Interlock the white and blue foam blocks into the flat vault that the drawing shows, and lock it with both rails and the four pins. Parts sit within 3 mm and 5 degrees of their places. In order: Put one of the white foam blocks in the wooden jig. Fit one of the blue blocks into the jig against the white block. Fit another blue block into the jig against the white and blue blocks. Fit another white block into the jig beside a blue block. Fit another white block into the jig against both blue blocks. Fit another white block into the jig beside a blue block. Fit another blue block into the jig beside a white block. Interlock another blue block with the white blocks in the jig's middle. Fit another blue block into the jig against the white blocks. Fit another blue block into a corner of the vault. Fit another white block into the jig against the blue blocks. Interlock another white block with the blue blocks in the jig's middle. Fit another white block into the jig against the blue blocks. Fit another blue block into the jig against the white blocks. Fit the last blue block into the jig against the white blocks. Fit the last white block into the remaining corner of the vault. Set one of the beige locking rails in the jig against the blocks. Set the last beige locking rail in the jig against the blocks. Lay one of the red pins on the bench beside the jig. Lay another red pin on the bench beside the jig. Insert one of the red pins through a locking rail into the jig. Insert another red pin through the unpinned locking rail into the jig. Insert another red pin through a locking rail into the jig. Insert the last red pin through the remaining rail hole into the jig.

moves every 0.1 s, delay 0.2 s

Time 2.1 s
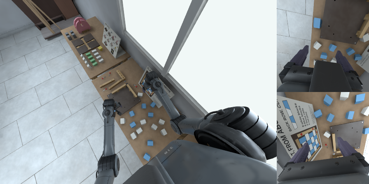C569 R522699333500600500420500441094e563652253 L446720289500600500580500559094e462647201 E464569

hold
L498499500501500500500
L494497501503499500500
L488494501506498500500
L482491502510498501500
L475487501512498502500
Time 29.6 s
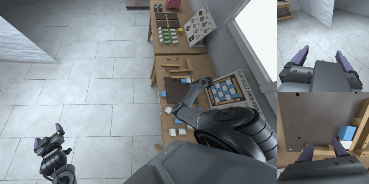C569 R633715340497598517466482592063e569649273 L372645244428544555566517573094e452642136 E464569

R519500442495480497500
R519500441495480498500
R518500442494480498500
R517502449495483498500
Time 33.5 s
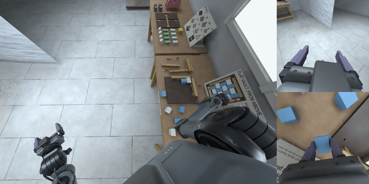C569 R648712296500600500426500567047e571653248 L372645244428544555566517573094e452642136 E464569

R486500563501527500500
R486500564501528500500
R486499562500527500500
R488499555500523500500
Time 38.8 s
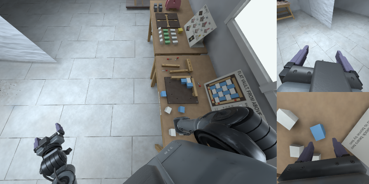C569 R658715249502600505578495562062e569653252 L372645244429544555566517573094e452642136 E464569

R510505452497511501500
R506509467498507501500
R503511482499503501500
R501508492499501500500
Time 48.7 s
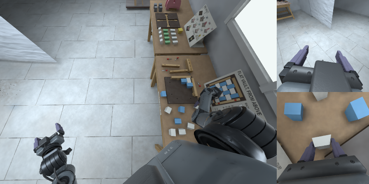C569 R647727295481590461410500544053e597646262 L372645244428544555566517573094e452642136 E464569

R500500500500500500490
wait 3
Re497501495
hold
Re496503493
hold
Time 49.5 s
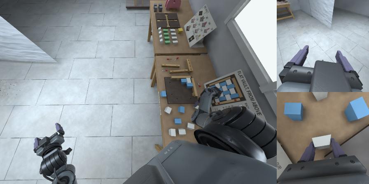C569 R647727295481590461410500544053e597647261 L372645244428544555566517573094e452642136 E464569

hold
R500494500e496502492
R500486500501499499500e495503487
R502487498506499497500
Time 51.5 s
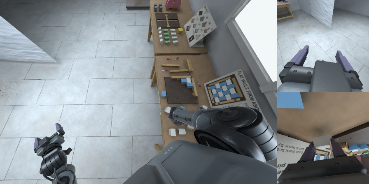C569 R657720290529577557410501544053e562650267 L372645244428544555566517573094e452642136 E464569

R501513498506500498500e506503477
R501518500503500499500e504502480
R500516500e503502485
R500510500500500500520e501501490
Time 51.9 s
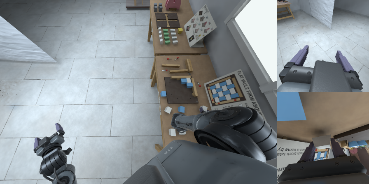C569 R658724289532568566410500543053e566652257 L372645244428544555566517573094e452642136 E464569

R500505500
hold
hold
hold
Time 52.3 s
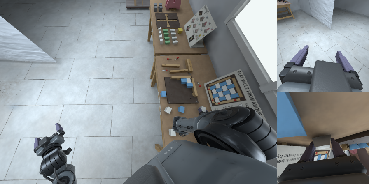C569 R658728289532567567410500543053e567653252 L372645244428544555566517573094e452642136 E464569

hold
R499499499
R497493495e494500493
R496487491499500500500e490500486
R496486490497500501500e490500483
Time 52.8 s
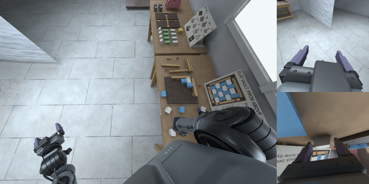C569 R658728289532567567410500543073e567653252 L372645244428544555566517573094e452642136 E464569

R497488493494500503500e492500484
R499492499488500506500e498500485
R502496504482500509500e505500492
R503497506475500512500
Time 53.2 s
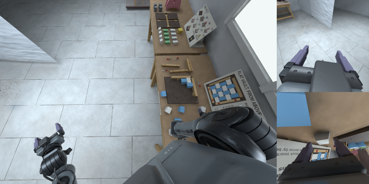C569 R656722285531572563410500543073e563653245 L372645244428544555566517573094e452642136 E464569

R504495507470500514500
R504493507470500514500
R503493505472500513500
R501495502479500510500
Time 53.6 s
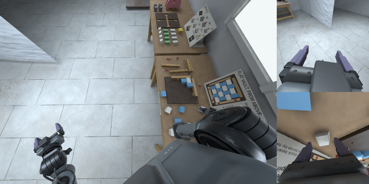C569 R657721287516593533410500543073e568653245 L372645244428544555566517573094e452642136 E464569

R501497502487500506500
R500499501494500503500
R500500500498500502500
R500500500
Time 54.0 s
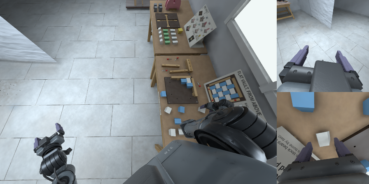C569 R658718289502600502410501543073e581652248 L372645244428544555566517573094e452642136 E464569

R500500501500500500500
hold
hold
R500496500500499500490
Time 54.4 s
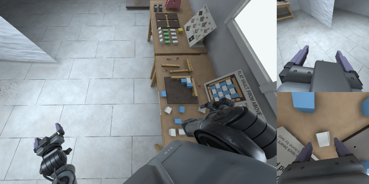C569 R658718289500600500410500543073e582652248 L372645244428544555566517573094e452642136 E464569

R500494501
R500499501500499500500
R500506501
R501506500
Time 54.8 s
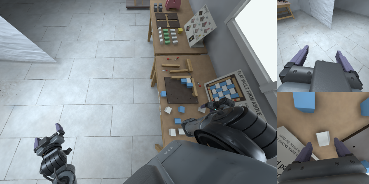C569 R658717289500600500409500543073e581652249 L372645244428544555566517573094e452642136 E464569

R500503500
hold
hold
hold
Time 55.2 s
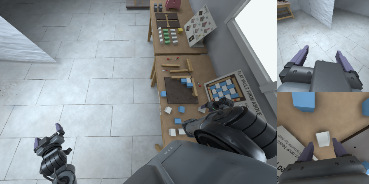C569 R658719289500600500409500542063e582652248 L372645244428544555566517573094e452642136 E464569

R501509500
R500519500
R500521499500500501500
R500518500500500501460
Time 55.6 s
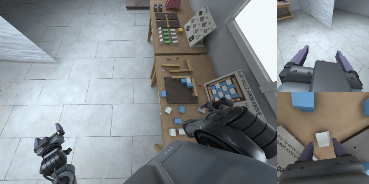C569 R658721290500600500409500542063e583652247 L372645244428544555566517573094e452642136 E464569

R500511501500500500460
R500505500500500500460
R500502499500500500460
R500501500500500500460
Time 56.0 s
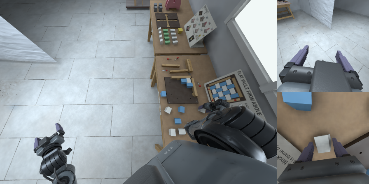C569 R658728290499600500409500542059e586651245 L372645244428544555566517573094e452642136 E464569

R500500500500500500490
R500500500500500499490
R500500500500500499490
hold
hold
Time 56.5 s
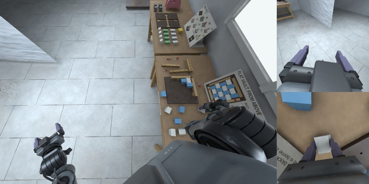C569 R658728290500600500409500542047e586651245 L372645244428544555566517573094e452642136 E464569

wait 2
R499493500
R499483500500499500500
R499472501
R498465504500499500500
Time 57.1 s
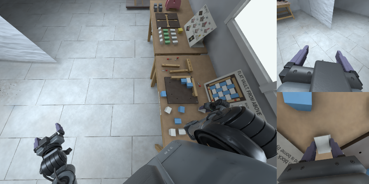C569 R658726290500600500409500542047e585651245 L372645244428544555566517573094e452642136 E464569

R494469513500497500500
R488479524500494501500
R481490537500491501500
R476497548500488500500
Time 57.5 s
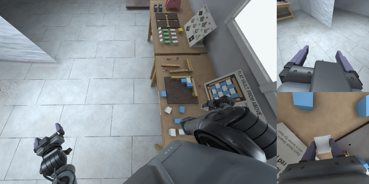C569 R656713293500600500408500538047e580652251 L372645244428544555566517573094e452642136 E464569

R473500553500487500500
R473500554500487500500
R473499555501486500500
R474499553501487500500
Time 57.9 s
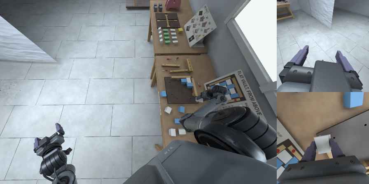C569 R647712311500600500403500524047e580652256 L372645244428544555566517573094e452642136 E464569

R477500546500489500500
R481501537500491500500
R488504523501494501500
R494507512501497501500
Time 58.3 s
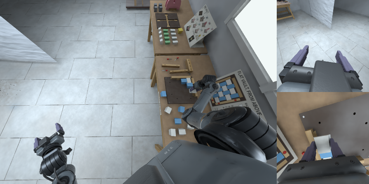C569 R635711336500600499400500503047e584650264 L372645244428544555566517573094e452642136 E464569

R498506504
R499503501
hold
hold
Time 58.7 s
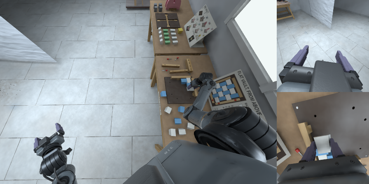C569 R632714341499600500400500499047e586648267 L372645244428544555566517573094e452642136 E464569

hold
R501506501500499499500
R501513501
R501519501
R500520502500500500500
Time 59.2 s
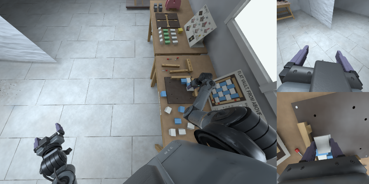C569 R632715341500600500400500498047e587648266 L372645244428544555566517573094e452642136 E464569

R500516502
R500510502500500500514
R500505501500500500508
hold
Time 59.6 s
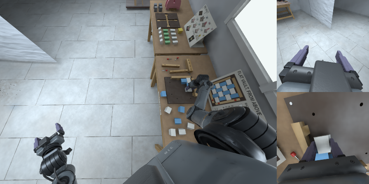C569 R632723342500600500400500498047e591647267 L372645244428544555566517573094e452642136 E464569

hold
hold
hold
R500499500500500498500
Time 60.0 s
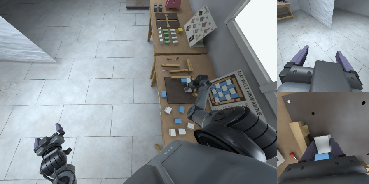C569 R632724342500600500400500498057e592647267 L372645244428544555566517573094e452642136 E464569

R501495501500500490500
R501492500500500483500
R500492499500500483500
R502494500501500487500
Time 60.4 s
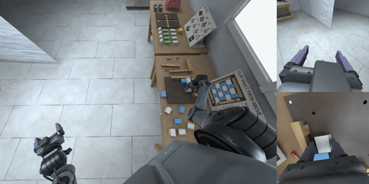C569 R632723342507600500400507498055e593647264 L372645244428544555566517573094e452642136 E464569

R510497501501500493500
R516499501
R513499501
R506499500
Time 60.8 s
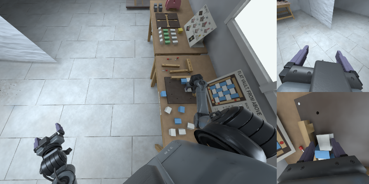C569 R633721342526597500403526498055e599646257 L372645244428544555566517573094e452642136 E464569

R501493499500499500500
R498485498499498500508
R494487495499493500500
R489492491498486500500
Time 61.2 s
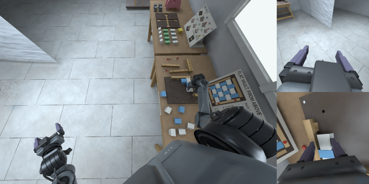C569 R638719342526597501404526497055e600646258 L372645244428544555566517573094e452642136 E464569

R482497484497478501500
R476499480496471501500
R472501476495466501500
R470501475494463502500
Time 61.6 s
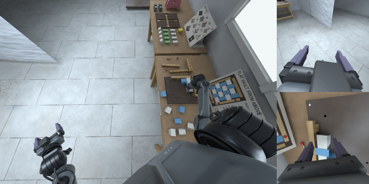C569 R633715338525597503406525477063e598648251 L372645244428544555566517573094e452642136 E464569

R469500475494462502500
R469500475495462502500
R469500474495462502500
R469501473495462501500
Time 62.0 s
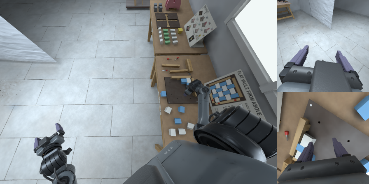C569 R621715329521597508427521435063e595648239 L372645244428544555566517573094e452642136 E464569

R468501473494462502500
R469500473494463502500
R469500474495463502500
R469501473494462502500
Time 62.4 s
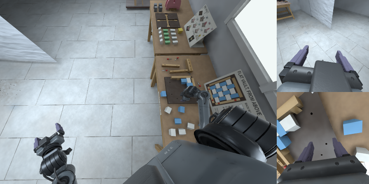C569 R606715315513599510483512402063e596646229 L372645243428544555566517573094e452642136 E464569

R469501473494462502500
R469501474495462502500
R470501473495463502500e522488498
R472501474495465501500e535483509
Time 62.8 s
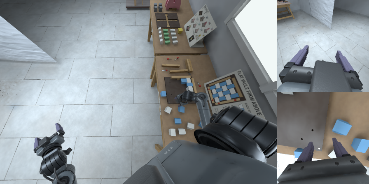C569 R594714305506599508532506405063e601643224 L372645244428544555566517573094e452642136 E464569

R475502478495470501500e541481517
R481504482496477501500e533483519
R486509486498486501500e518489510
R490512490499494501500
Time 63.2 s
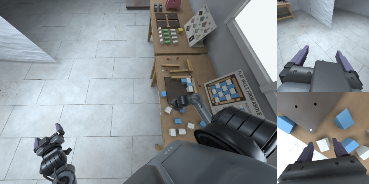C569 R581715294502600503577500436063e615636226 L372645244428544555566517573094e452642136 E464569

R494509494499498501500
R497504499
hold
hold
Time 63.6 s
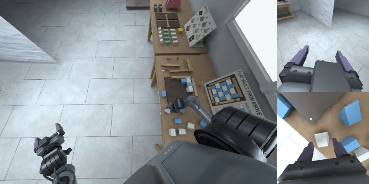C569 R575719288501600500587499451063e620633228 L372645244428544555566517573094e452642136 E464569

hold
R500509500
R499518501
R498520501501501500500
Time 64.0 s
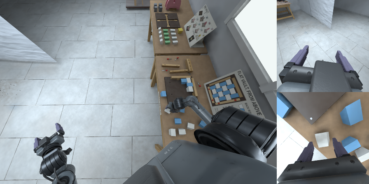C569 R575719288500600500587500451063e620633228 L372645244428544555566517573094e452642136 E464569

R498517501501501500460
R500511500500500500460
R500505500500500500460
R500502500501500500460
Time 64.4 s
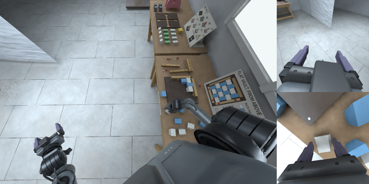C569 R574728288500600500587500450063e620633229 L372645244428544555566517573094e452642136 E464569

R500501500501500500490
R500501500500500500490
R500501500500500500490
hold
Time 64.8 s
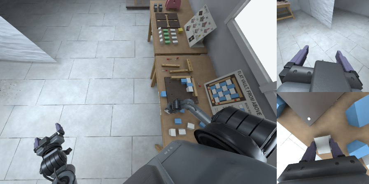C569 R574728288500600501587500450047e621633230 L372645244428544555566517573094e452642136 E464569

R500501500500500500500
hold
hold
hold
R500492500
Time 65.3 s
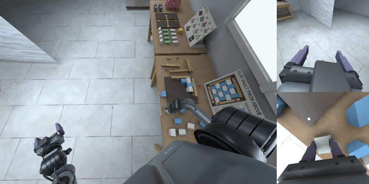C569 R574728288500600500587500450047e620633230 L372645244428544555566517573094e452642136 E464569

R499481500
R500470501e493503494
R503464505500499500500e499502506
R511470516499496500500e515495529
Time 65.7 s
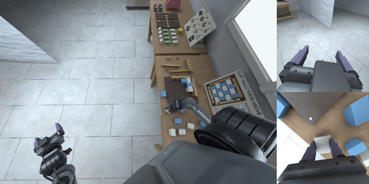C569 R574723288500600501587500450047e620633229 L372645244428544555566517573094e452642136 E464569

R521481529499493500500e528484547
R529492541499491500490e536471558
R535498548499489500490e536460565
R537499553500488500490e525463558
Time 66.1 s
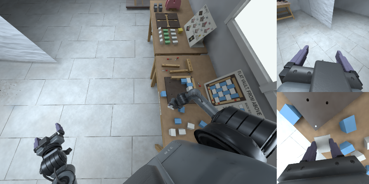C569 R580712297500600501590500457044e626630238 L372645244428544555566517573094e452642136 E464569

R537499555500487500500
R536499554500487500500
R537499553500487500500
R538500554501487500500
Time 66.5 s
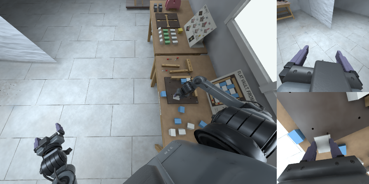C569 R596712321500600500597500475044e637616263 L372645244428544555566517573094e452642136 E464569

R537500553501488500500e490493534
R532499546500490500500
R525500537500491499500
R517504524501494499500
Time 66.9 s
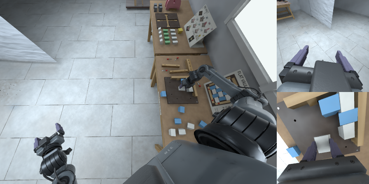C569 R611712341499600500600501492044e634611279 L372645244428544555566517573094e452642136 E464569

R509508512501497500500
R504507504
R501503502
R500501501
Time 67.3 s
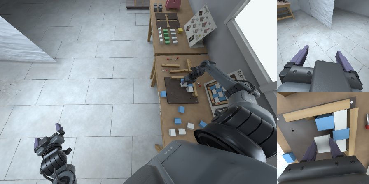C569 R619713353500600500600500501044e629610288 L372645244428544555566517573094e452642136 E464569

hold
hold
hold
R500506500
R500512500
